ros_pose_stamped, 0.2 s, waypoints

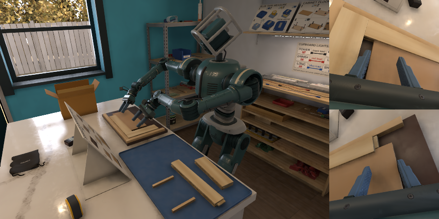R 468 -457 47, 72 19 -67, 0 -96 -27, 54. L 470 -206 64, 71 -19 -68, 0 -96 27, 54. Base. Camera 901 834 626, -48 -78 -40, -85 53 -3
right_pose: {position: {x: 0.4677, y: -0.4572, z: 0.0471}, orientation: {x: -0.913, y: 0.052, z: -0.384, w: 0.125}}
right_gripper: {position: 0.0545}
left_pose: {position: {x: 0.4697, y: -0.2064, z: 0.0635}, orientation: {x: 0.915, y: 0.052, z: 0.379, w: 0.127}}
left_gripper: {position: 0.0543}
base: {forward: 0.0000, left: 0.0000, turn_left: 0.000}

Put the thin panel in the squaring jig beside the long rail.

right_pose: {position: {x: 0.4676, y: -0.4471, z: 0.0471}, orientation: {x: -0.913, y: 0.052, z: -0.384, w: 0.126}}
right_gripper: {position: 0.0544}
left_pose: {position: {x: 0.4675, y: -0.2013, z: 0.0940}, orientation: {x: 0.917, y: 0.041, z: 0.383, w: 0.102}}
base: {forward: 0.0000, left: 0.0001, turn_left: 0.001}
